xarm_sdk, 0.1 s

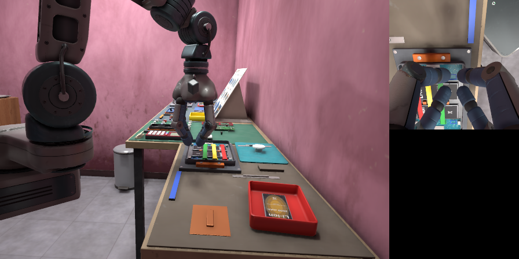R 402 -200 75, 0 0 -100, -2 100 0, 21, tips 0 -21 156, 19 0 157, 0 19 156, -19 0 156. Base. Camera -26 -689 240, 64 74 -21, 76 -65 3
arm.set_servo_cartesian([402.2, -199.6, 75.2, 180.0, 0.2, -178.9])
arm.set_gripper_position(110)
arm.move_thumb(0.0, -20.5, 156.5)
arm.move_index(19.5, 0.0, 156.5)
arm.move_middle(0.0, 19.2, 156.3)
arm.move_ring(-19.4, 0.0, 156.4)
base.move(0.0, 0.0, 0.0)

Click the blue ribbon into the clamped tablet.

arm.set_servo_cartesian([356.5, -230.9, 75.2, 180.0, 0.0, -178.8])
arm.set_gripper_position(79)
arm.move_thumb(0.0, -19.8, 156.2)
arm.move_index(17.2, 0.0, 155.0)
arm.move_middle(0.0, 15.9, 154.8)
arm.move_ring(-15.9, 0.0, 155.2)
